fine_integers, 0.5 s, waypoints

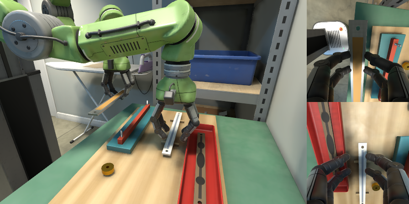R 578 -137 63, 0 0 -100, -100 8 0, 32, tips 18 -24 146, 18 24 146, -18 24 146, -18 -24 146. L 354 47 91, 0 0 -100, 100 -7 0, 24, tips 18 19 145, 18 -21 146, -18 -21 146, -18 20 145. Base. Camera 598 -518 297, -18 91 -37, 98 19 -1
57793,-13724,6290,-21259,23088,-36,3234,1843,-2423,14650,1842,2411,14632,-1842,2372,14607,-1842,-2385,14625,35370,4676,9121,22981,21361,-36,2430,1833,1912,14497,1842,-2118,14560,-1842,-2091,14559,-1842,1953,14522,0,0,0

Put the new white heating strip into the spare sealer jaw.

56678,-11789,6116,-21260,23085,74,3242,1843,-2415,14630,1842,2365,14623,-1842,2384,14601,-1842,-2405,14624,35364,4638,9160,22977,21358,-38,987,1834,-2123,11719,1842,3478,9864,-1842,3503,9862,-1842,-3452,10218,2,-13,-1
